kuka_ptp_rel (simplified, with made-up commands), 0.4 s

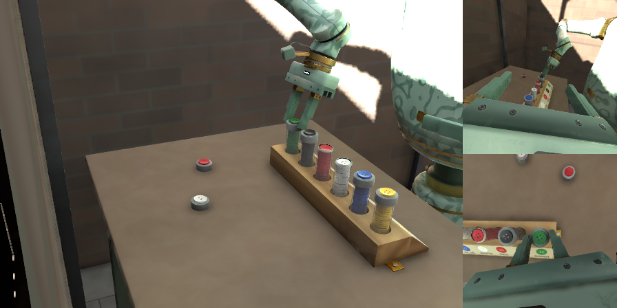R joints 102 44 -122 137 -157 83 75, 383 -166 124, 39 3 -92, 9 -100 0, 37. L joints 4 53 0 117 -68 73 -98, 379 202 270, 14 -99 -7, -99 -13 -10, 110. Torso joints 360. Base. Camera 1031 618 562, -46 -76 -46, -86 51 2

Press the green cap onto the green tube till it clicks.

R: PTP_REL {A1 1.19, A2 -0.03, A3 0.74, A4 0.94, A5 1.23, A6 1.32, A7 -0.14}
R: GRIP(51.8)
L: PTP_REL {A1 -0.43, A2 0.09, A3 0.41, A4 0.33, A5 0.12, A6 -0.06, A7 0.00}
